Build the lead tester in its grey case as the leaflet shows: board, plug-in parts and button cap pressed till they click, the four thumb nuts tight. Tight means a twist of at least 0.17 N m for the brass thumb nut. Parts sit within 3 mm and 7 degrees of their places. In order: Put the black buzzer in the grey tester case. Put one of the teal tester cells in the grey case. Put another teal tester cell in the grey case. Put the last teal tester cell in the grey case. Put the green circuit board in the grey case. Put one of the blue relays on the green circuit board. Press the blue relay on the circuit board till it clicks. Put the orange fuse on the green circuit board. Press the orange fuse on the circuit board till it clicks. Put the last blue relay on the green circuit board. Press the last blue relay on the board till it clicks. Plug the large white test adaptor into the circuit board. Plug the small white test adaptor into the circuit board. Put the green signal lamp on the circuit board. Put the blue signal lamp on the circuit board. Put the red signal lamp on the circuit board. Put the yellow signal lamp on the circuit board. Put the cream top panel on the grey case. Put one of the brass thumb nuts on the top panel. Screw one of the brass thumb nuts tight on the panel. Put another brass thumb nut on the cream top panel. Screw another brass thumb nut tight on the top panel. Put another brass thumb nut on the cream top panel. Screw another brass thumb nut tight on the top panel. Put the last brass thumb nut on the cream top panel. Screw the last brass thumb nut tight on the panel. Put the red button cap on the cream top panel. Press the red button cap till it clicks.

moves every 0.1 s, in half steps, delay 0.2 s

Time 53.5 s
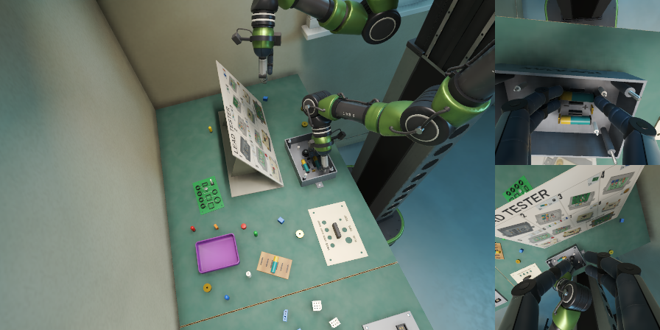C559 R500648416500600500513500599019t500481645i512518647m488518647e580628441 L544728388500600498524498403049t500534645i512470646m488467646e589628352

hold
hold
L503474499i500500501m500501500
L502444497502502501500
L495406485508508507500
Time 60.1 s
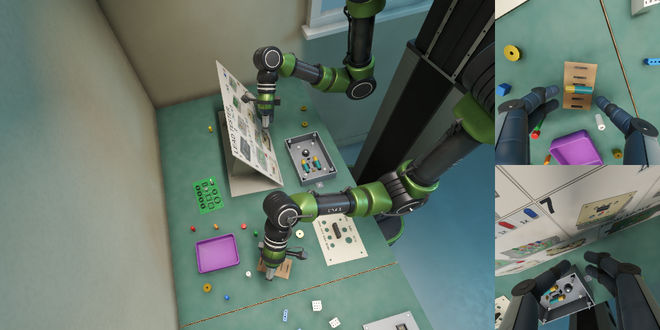C559 R500704416500600500513500599019t500481645i512518647m488518647e580684441 L500721298500600500470500405053t500536645i512465647m488465646e587685334

L503500499
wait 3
L502514501
L502530501500498500500
L502542501
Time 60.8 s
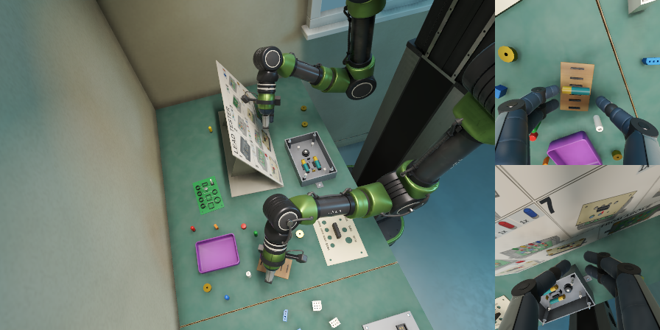C559 R500704416500600500513500599019t500481645i512518647m488518647e580684441 L500722297500600500470500405053t500536645i512465647m488465646e588685334

L502540501
L502528501
hold
hold
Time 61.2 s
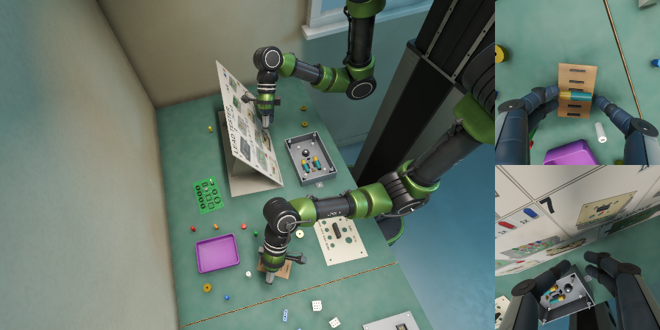C559 R500704416500600500513500599019t500481645i512518647m488518647e580684441 L500728297500600500471500404053t500536645i512465647m488465646e589685334

Lt500496500i500504500m500504500
Lt500495500i500505500
Li500505500m500505500
Lt500495500i500505500m500504500
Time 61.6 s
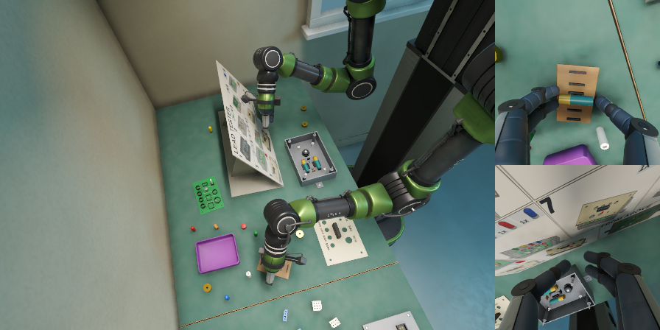C559 R500704416500600500513500599019t500481645i512518647m488518647e580684441 L500729297500600500471500404050t500534645i512467647m488467646e589685334

Lt500499500i500501500m500501500
Lt500496499i500502499m500503499
Lt500495499i500503499m500504499
Lt500494499i500504499m500505499
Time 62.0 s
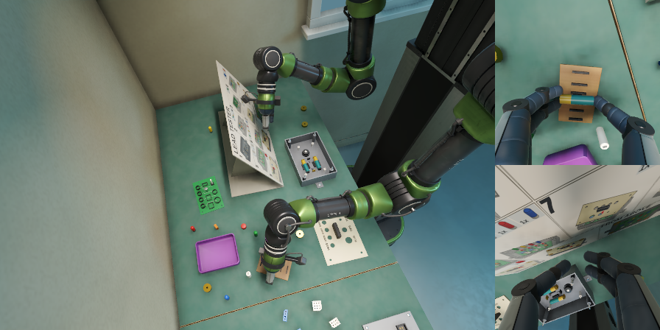C559 R500704416500600500513500599019t500481645i512518647m488518647e580684441 L500729297500600500471500404045t500531645i512470647m488468646e589685334

Lt500495499
Lm500506499
hold
Li500501500
L502494501
L502474501
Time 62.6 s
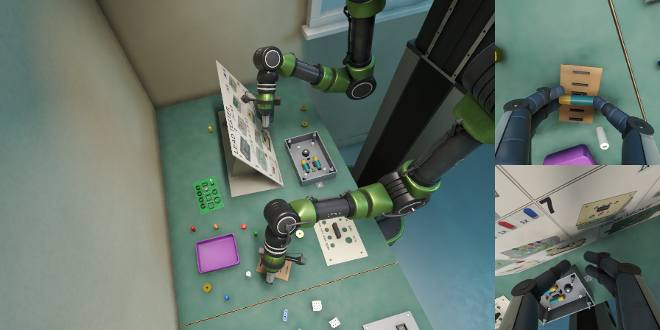C559 R500704416500600500513500599019t500481645i512518647m488518647e580684441 L500729297500600500471500404042t500530645i512473646m488468646e589685334

L502446504500494500500
L511414525500464500500
L522400550501432503500
L538414585497414521500
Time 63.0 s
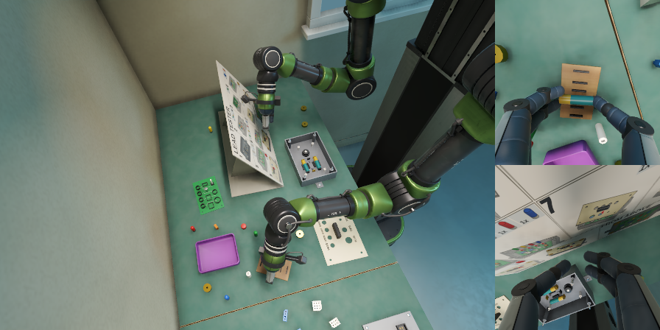C559 R500704416500600500513500599019t500481645i512518647m488518647e580684441 L500724297500600500473500404042t500530645i512473646m488468646e587685334

L549444610492414542500
L559474618496424562500
L558490611506432573500
L553498596524432574500
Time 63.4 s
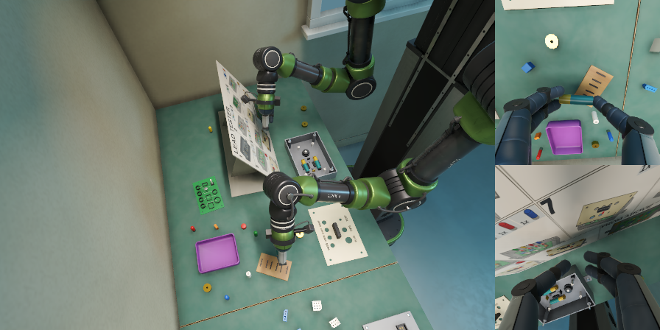C559 R499704416500600500513499599019t500481645i512518647m488518647e580684441 L506711312485599495519497402042t500530645i512473646m488468646e595686337

L547500583542430571500
L537502571560424560500
L532502560572422551500
L527502553580420538500
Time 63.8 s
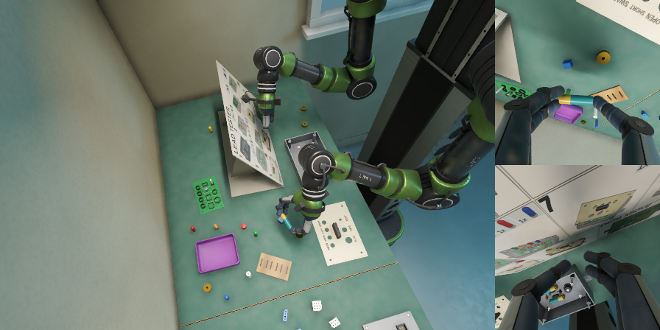C559 R500704416500600500513500599019t500481645i512518647m488518647e580684441 L514710328447585493552526419042t500530645i512473646m488468646e617685335

L526502547584420526500
L523502544587418514500
L521502540588418505500
L519500539587418493500
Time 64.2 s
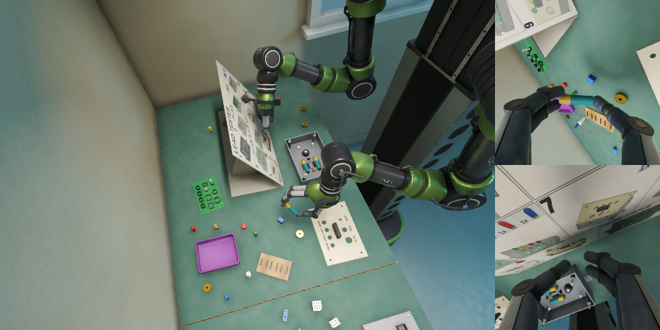C559 R500704416500600500513500599019t500481645i512518647m488518647e580684441 L517710337431572500569566471042t500530645i512473646m488468646e627683335

L518498541588418484500
L519498546584418471500
L519498551581420461500
L523498560572424447500
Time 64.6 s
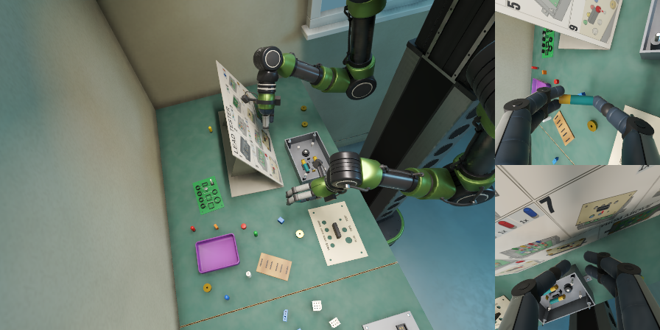C559 R500704416500600500513500599019t500481645i512518647m488518647e580684441 L521710344433574503568561541042t500530645i512473646m488468646e628682338

L527498569561426439500
L530496580543432430500
L533498591526438425500
L537500603504442426500
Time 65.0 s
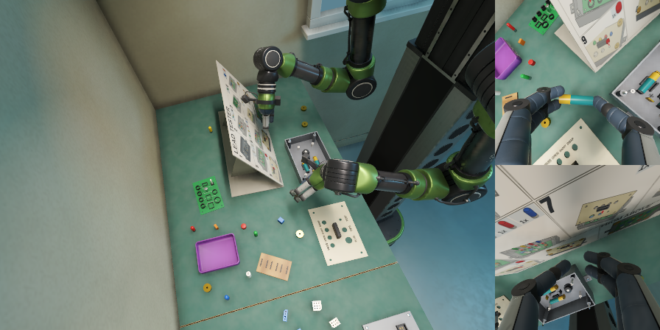C559 R500704416500600500513500599019t500481645i512518647m488518647e580684441 L525710355455589509550516585042t500530645i512473646m488468646e622684338

L541502612489440431500
L547512622490424450500
L551526623496410475500
L541554591500426493500
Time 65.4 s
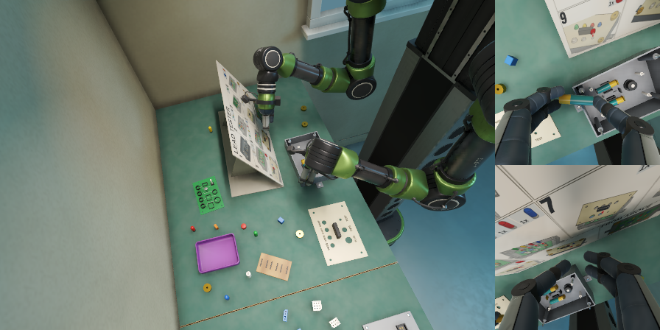C559 R500704416500600501513499599019t500481645i512518647m488518647e580684441 L532710372494600502518500598042t500530645i512473646m488468646e610686335

L525574552502454501500
L510574518503480502500
L502558504
L502534501
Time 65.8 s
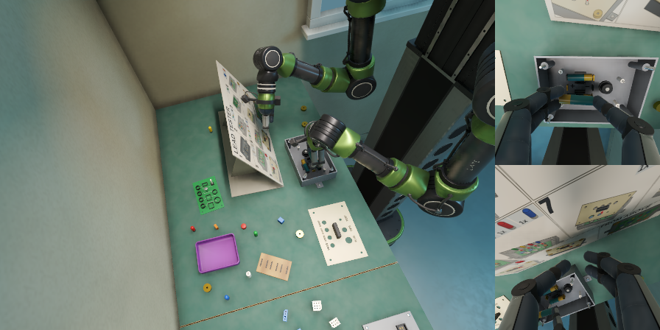C559 R500704416500600500513500599019t500481645i512518647m488518647e580684441 L538719386501600499479501598042t500530645i512473646m488468646e615685331

L500514500
hold
hold
hold
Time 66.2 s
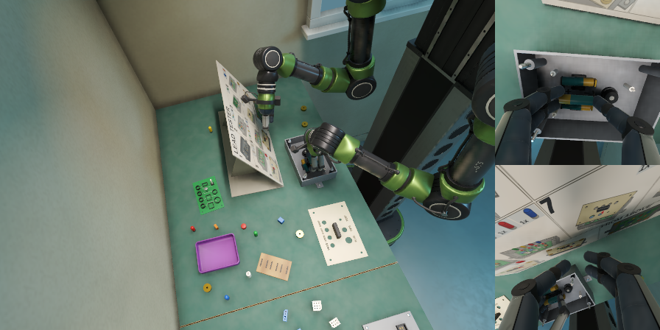C559 R500704416500600500513500599019t500481645i512518647m488518647e580684441 L538725387500600500477500597042t500530645i512473646m488468646e617685330

hold
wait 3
L502502504497500501500
L504506505496502500500
L501510505
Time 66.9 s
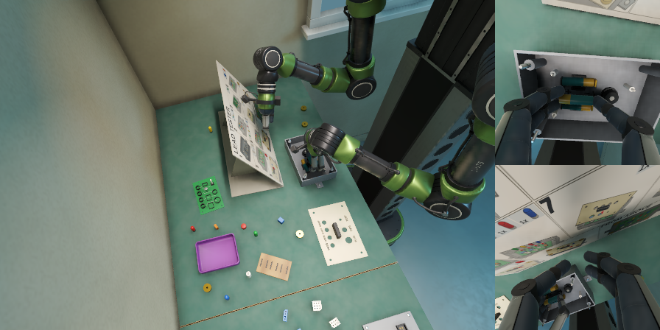C559 R500704416500600500513500599019t500481645i512518647m488518647e580684441 L538725386500600500477500597042t500530645i512473646m488468646e617685330

L501512503
L502514501
L502512501
L503510499i500499501m500507499
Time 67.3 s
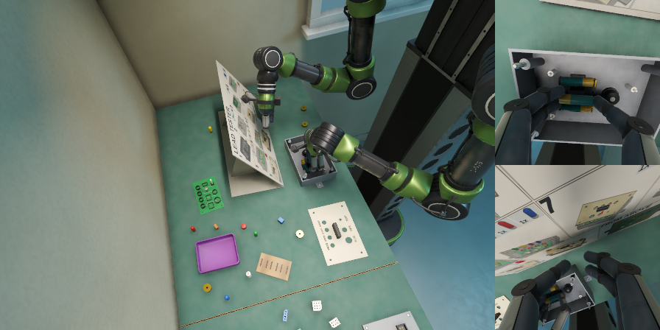C559 R500704416500600500513500599019t500481645i512518647m488518647e580684441 L538727387500600498478502597042t500530645i512473646m488468646e616685330

hold
hold
Lt500497500m500505500
Lt500499500i500499500m500502500
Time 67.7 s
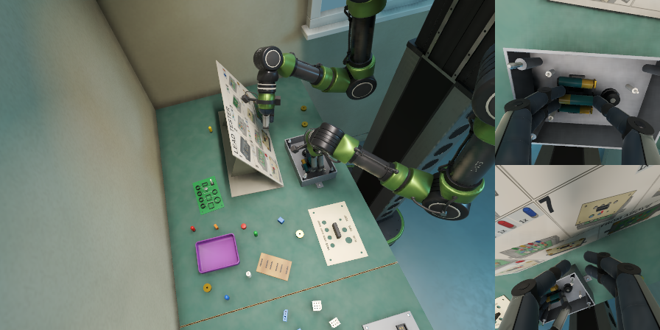C559 R500704416500600500513500599019t500481645i512518647m488518647e580684441 L538727387500600498478502597041t500530645i512474646m488468646e616685330

Lt500501500m500499500
Lt500502500i500497500m500498500
Lt500503500i500496500m500496500
hold
Lt500502500i500495501
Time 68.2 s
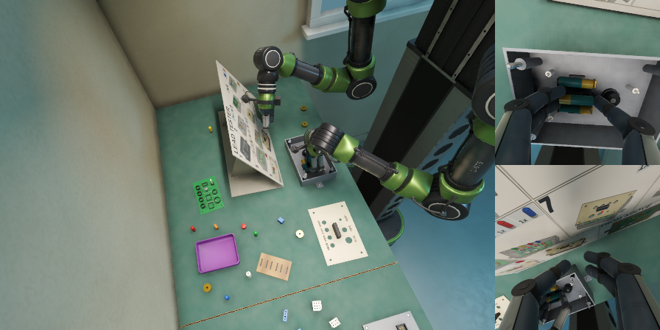C559 R500704416500600500513500599019t500481645i512518647m488518647e580684441 L538728387500600498478502597044t500532645i512474645m488467646e616685330

Li500494501m500498500
Li500493502
Li500492502
hold
Li500491502m500502500
Li500490503
Li500489503
L502500497i500488503
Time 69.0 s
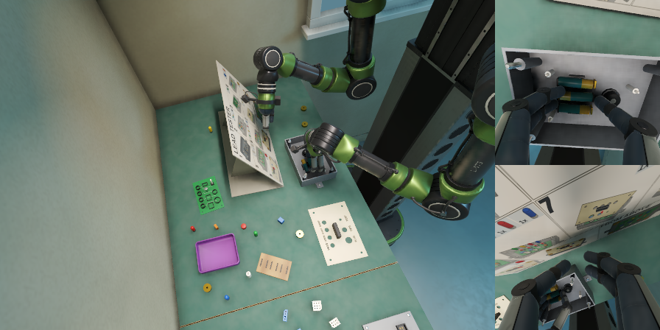C559 R500704416500600500513500599019t500481645i512518647m488518647e580684441 L538728387500600498478502598048t500534645i512474644m488464646e616685330

L502478497m500502500
L500448493i500487502
L493414477500504500500m500501500
L481396454501508498500t500497500i500504500m500503500
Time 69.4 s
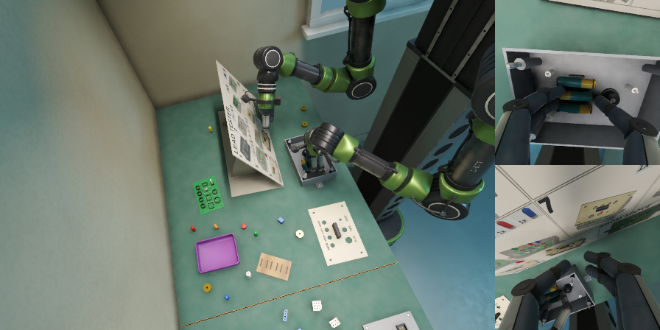C559 R500704416500600500513500599019t500481645i512518647m488518647e580684441 L538726387500600498478502598050t500534645i512468647m488466646e616685330

L462416415501514498500t500489501i500512500m500511501
L447448381501518498500t500489501m500511501
L431476360503518499500t500489500i500513499m500512500
L420490356504516500500t500494500i500513500m500511500
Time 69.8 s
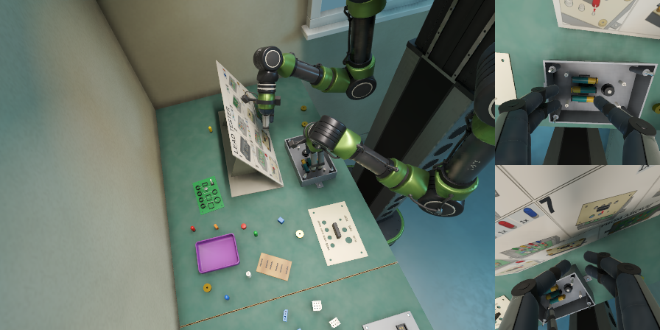C559 R500704416500600500513500599019t500481645i512518647m488518647e580684441 L534711378500600499483501599040t500528646i512470647m488472647e612686334

L403496365504510505500t500494500i500508500m500506500
L387500380506502510500t500495500i500506500m500505500
L369500403505498507500t500497499i500502499m500503499
L354502424t500493498i500506498m500506498
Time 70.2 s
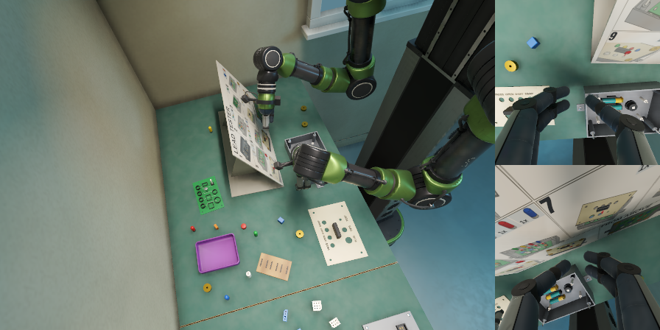C559 R500704416500600500513500599019t500481645i512518647m488518647e580684441 L519709354499600502491498600019t500519646i512482647m488483647e599686337

L342502449502500497500t500499500i500502500m500501500
L336502471501500491500
L336500499501494491500
L338500523501486494500
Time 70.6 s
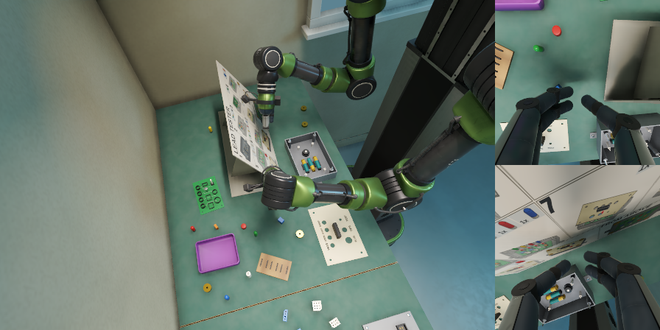C559 R500704416500600500513500599019t500481645i512518647m488518647e580684441 L494709342499600505490495599011t500514645i512486646m488486646e574681333

L347500552503480499500
L354500572504474500500
L362504589503472502500
L370512595503470499500
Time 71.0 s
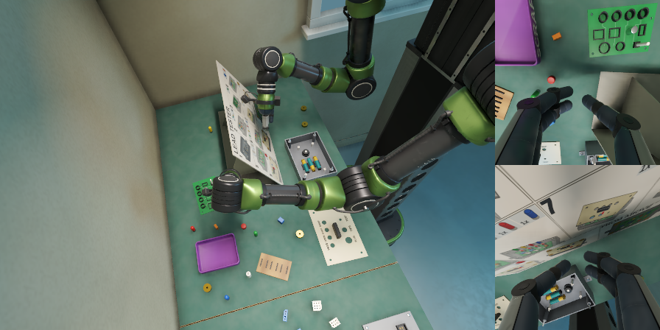C559 R500704416500600500513499599019t500481645i512518647m488518647e580684441 L466710346503600507482494598013t500515645i512485647m488486647e550670333

L391530587502472501500
L417546570502476501500
L452552542501484503500
L480544518
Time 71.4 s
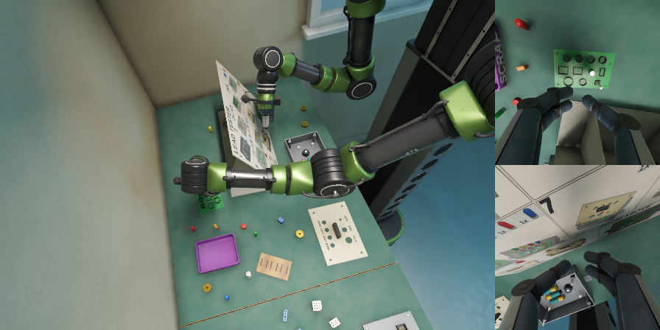C559 R500704416500600500513500599019t500481645i512518647m488518647e580684441 L445713361503600509466493594013t500516645i512485647m488486647e534657339

R503498499 L497528505
hold
hold
hold
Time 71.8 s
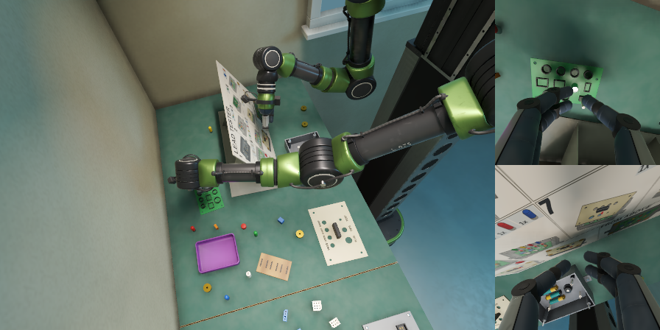C559 R500704416500600500513500599019t500481645i512518647m488518647e580684441 L440720365502600509462493592013t500516645i512485647m488486647e532654340

hold
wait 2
L504514500
L503532502
L503544502500502500500
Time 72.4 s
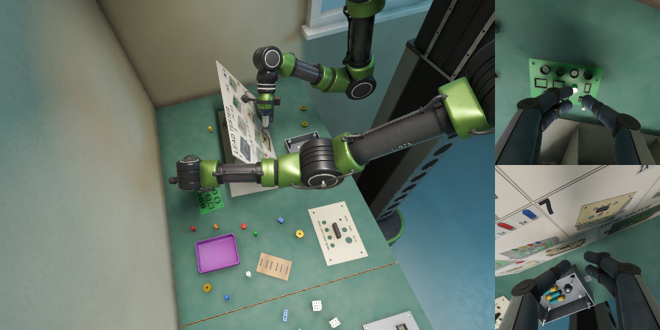C559 R500704416500600500513500599019t500481645i512518647m488518647e580684441 L440720365502600509462492592013t500516645i512485647m488486647e532654340

L502544501
L503530499
L503514499
hold
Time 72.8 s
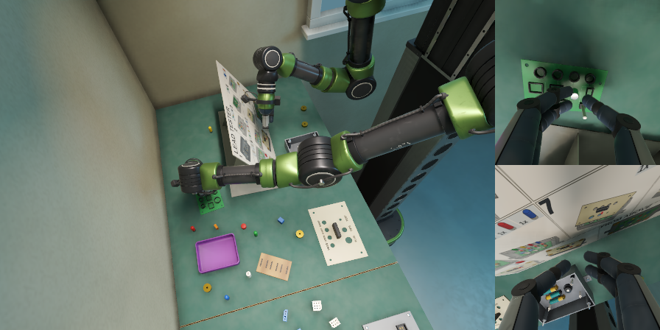C559 R500704416500600500513500599019t500481645i512518647m488518647e580684441 L440728366502600509462492592013t500516645i512485647m488486647e530652340

Lt500496500i500505500m500504500
Lt500495500m500505500
Lt500495500i500506500m500505500
Lt500495500i500506500m500505500
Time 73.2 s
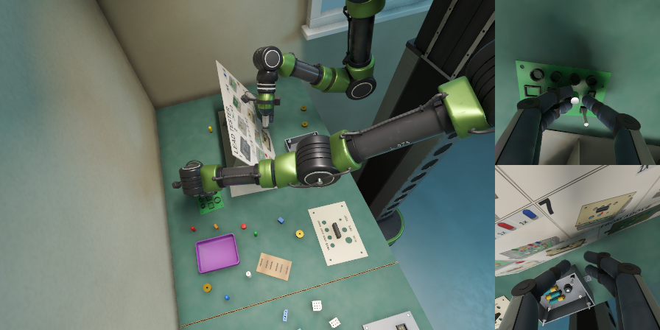C559 R500704416500600500513500599019t500481645i512518647m488518647e580684441 L441729365502600509462492592010t500514645i512487647m488487647e530652340

Lt500501500i500501500m500506500
Lt500501499m500506499
Lt500495498i500504498m500504498
Lt500490497i500507497m500504497
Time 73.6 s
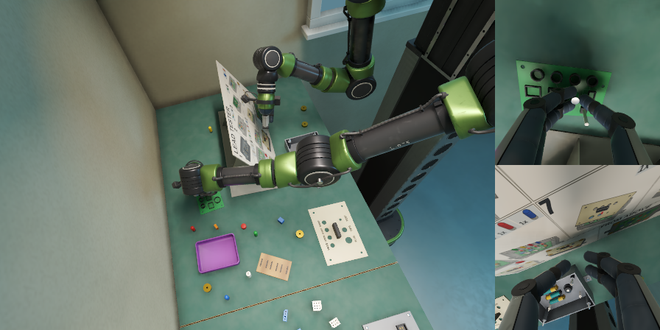C559 R500704416500600500513500599019t500481645i512518647m488518647e580684441 L440729365502600509462492592004t500512646i512490647m488491648e530652340

Lt500491497m500504497
L503498499
Lt500493497
Lm500506498
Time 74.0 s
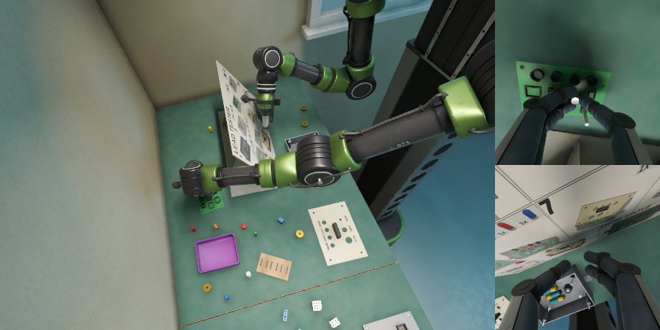C559 R500704416500600500513500599019t500481645i512518647m488518647e580684441 L441729365502600509462492592001t500510645i512492647m488491647e530652340

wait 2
L503472499t500492497i500507498
L504442498
L517404487500506500500i500507497
L535384472500512500500m500507497
L566394446500518500500t500492496i500508496
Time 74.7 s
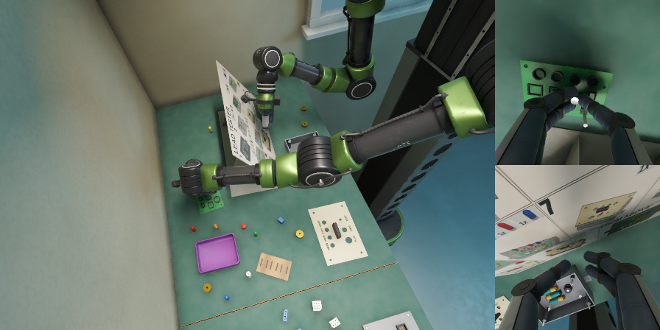C559 R499704416500600500513500599019t500481645i512518647m488518647e580684441 L440723365502600509463492592001t500509645i512492647m488491647e532655340

L596420424500518500500t500491496m500508497
L617454406500518500500
L628476404500518500500
L637488413500518500500
